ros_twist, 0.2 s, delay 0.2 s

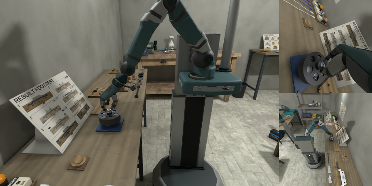R 226 -505 104, -18 -12 -98, 56 -83 0, 9, tips 15 30 123, 15 63 124, 6 45 70. Base. Camera 966 -264 508, -92 -9 -39, -8 100 -4

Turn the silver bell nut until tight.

twist: {linear: {x: 0.002, y: 0.000, z: 0.001}, angular: {x: 0.00, y: 0.00, z: 0.00}}
gripper: {position: 0.003}
thumb: {thumb_x: -0.020, thumb_y: 0.025, thumb_z: 0.000}
index: {index_x: 0.020, index_y: -0.023, index_z: -0.002}
middle: {middle_x: 0.000, middle_y: 0.000, middle_z: 0.000}
cmd_vel: {linear: {x: 0.000, y: 0.000}, angular: {z: 0.00}}
